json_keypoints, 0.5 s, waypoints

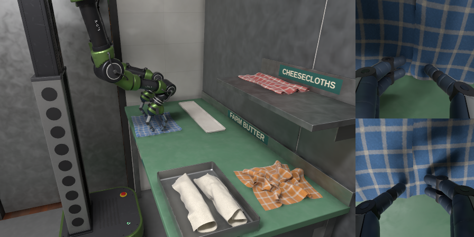R 368 -73 823, 3 0 -100, 100 0 3, 30, tips 0 -24 146, 12 23 147, -12 23 147. L 372 164 823, 3 0 -100, -100 0 -3, 30, tips 0 24 146, 12 -23 147, -12 -23 147. Base. Camera 103 -1269 1393, 28 88 -39, 95 -31 -1
{"right": {"points": [364.1, -72.1, 943.4, 342.9, -72.7, 822.6, 393.0, -72.6, 824.2], "thumb": [0.0, -23.9, 145.6], "index": [11.5, 23.3, 146.7], "middle": [-11.5, 23.3, 146.5]}, "left": {"points": [368.3, 164.6, 943.0, 347.0, 164.4, 822.3, 396.7, 164.4, 823.8], "thumb": [0.0, 24.2, 145.7], "index": [11.5, -22.6, 146.6], "middle": [-11.5, -22.7, 146.6]}, "base": [0.0, 0.0, 0.000]}

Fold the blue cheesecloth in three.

{"right": {"points": [321.1, -72.1, 973.2, 317.2, -72.5, 850.0, 372.0, -72.4, 861.0], "thumb": [0.0, -27.7, 145.6], "index": [11.5, 26.7, 146.7], "middle": [-11.5, 26.5, 146.5]}, "left": {"points": [325.1, 163.8, 972.9, 320.7, 163.2, 849.8, 375.4, 163.2, 860.4], "thumb": [0.0, 27.5, 145.7], "index": [11.5, -26.3, 146.7], "middle": [-11.5, -26.4, 146.7]}, "base": [0.0, -0.1, 0.000]}
